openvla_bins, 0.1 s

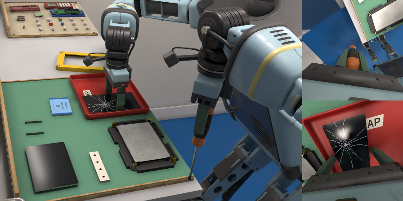R -117 -4 1296, -11 84 53, -36 -53 77, 109. L 103 46 842, -12 84 52, 33 -46 82, 29. Base. Camera 708, 13 -85 -52

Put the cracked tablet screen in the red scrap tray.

128 128 128 128 128 128 255 128 128 128 128 128 128 0 128 128 128
